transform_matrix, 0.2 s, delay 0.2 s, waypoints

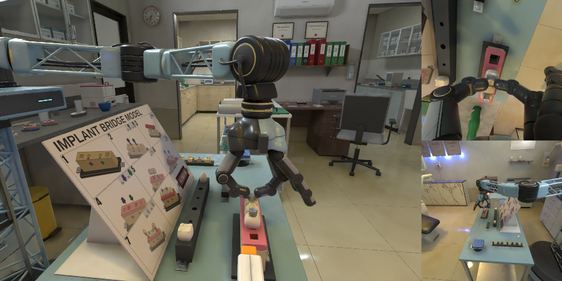R 900 -39 966, 0 -1 -100, 96 28 0, 9, tips 0 -18 157, 30 112 167, 0 14 159, -30 112 167. Camera 916 -481 1224, -23 93 -29, 97 23 -1
matrix: -0.281 0.960 -0.003 0.900 0.960 0.281 -0.006 -0.039 -0.005 -0.004 -1.000 0.966; gripper: 0.009; thumb: 0.000 -0.018 0.157; index: 0.030 0.112 0.167; middle: 0.000 0.014 0.159; ring: -0.030 0.112 0.167

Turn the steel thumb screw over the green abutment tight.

matrix: 0.030 1.000 0.000 0.901 1.000 -0.030 0.002 -0.041 0.002 0.000 -1.000 0.966; gripper: 0.000; thumb: 0.000 -0.017 0.156; index: 0.030 0.104 0.172; middle: 0.000 0.010 0.158; ring: -0.030 0.105 0.171
